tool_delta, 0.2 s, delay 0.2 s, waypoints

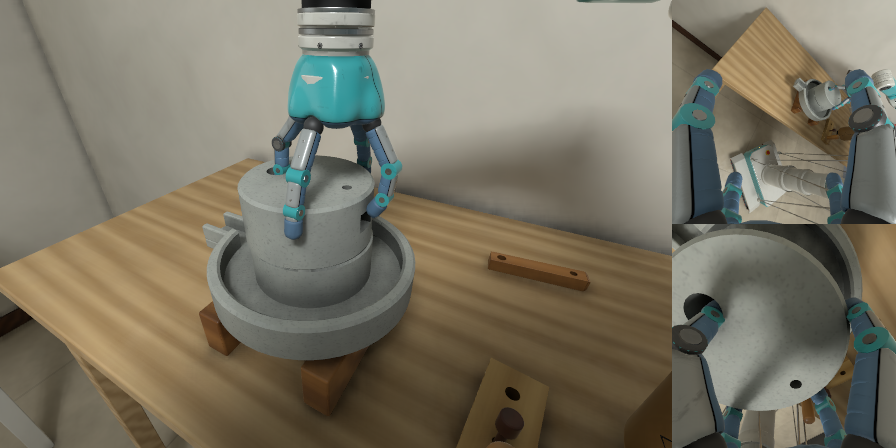R -1 146 290, -1 100 -1, 87 0 -50, 96, tips 0 -67 122, 69 0 123, 0 43 123, -69 0 124. L -573 -118 80, 52 58 63, 32 -82 48, 126, tips 0 73 123, 73 0 123, 0 -73 123, -73 0 123. Base. Head -18 32. Camera 336, 0 53 85, 100 0 0

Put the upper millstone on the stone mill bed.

R499504474501499500530t500495500i504500501m500527499r497500500 L500500500500500499500t500500500i501500500m500500500r500500499 B500500500 E504500
